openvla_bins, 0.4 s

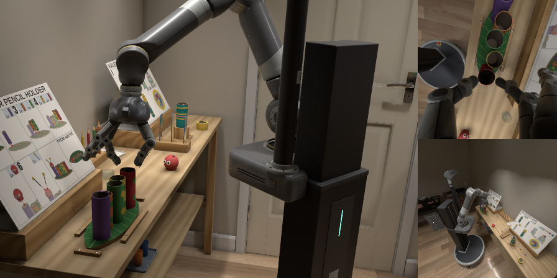R -230 54 1335, -7 99 13, -100 -8 0, 36, tips 0 -32 175, 30 109 168, 0 28 178, -30 109 170. Base. Camera 612, 4 -95 -29

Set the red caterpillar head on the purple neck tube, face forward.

145 94 174 134 134 128 111 128 125 128 128 133 124 128 132 128 128 131 125 128 128 128
